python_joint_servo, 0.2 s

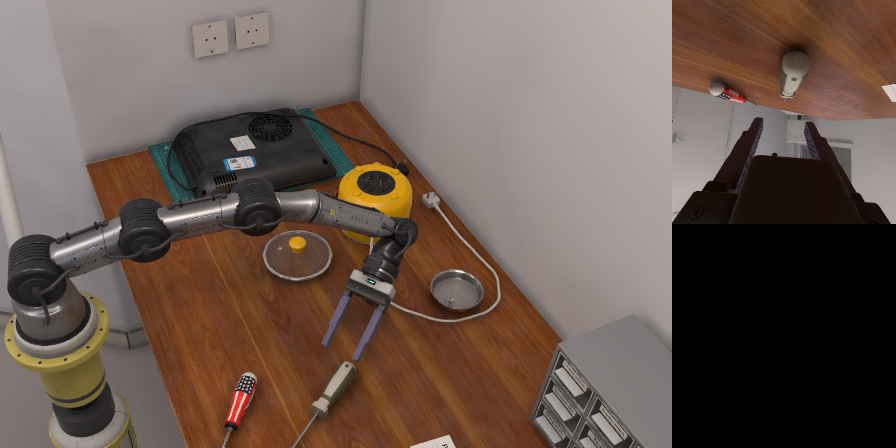R joints 9 74 3 42 -40 107 -39, 454 -224 846, -71 -50 -50, 58 -82 1, 52. Camera 56 -957 1934, 33 65 -69, 90 -42 3
arm.servo_j([0.165, 1.292, 0.059, 0.736, -0.694, 1.863, -0.689])
arm.gripper.move(0.052)

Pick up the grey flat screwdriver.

arm.servo_j([0.165, 1.295, 0.059, 0.734, -0.694, 1.862, -0.689])
